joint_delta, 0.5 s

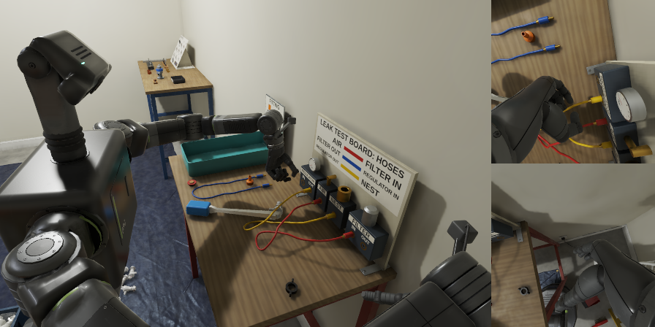R joints 90 50 -73 66 96 -87 56, 570 -305 1053, -30 62 -72, 74 -32 -59, 96, tips 15 -12 123, 21 106 124, 4 106 125, -13 107 122, -28 104 102. L joints 71 49 -61 88 76 -87 156, 576 255 970, 47 -63 -62, 28 -56 78, 8, tips 17 -31 106, 18 -64 108, 7 -44 74, -10 -40 66, -22 -39 59. Torso joints 303. Base. Camera 258 -570 1549, 15 85 -51, 98 -18 0

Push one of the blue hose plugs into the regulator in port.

R501500500500500500500500t500500500 L571552441456440306332499t500500500i500501500m500500500r500499499l501500499 B500500500
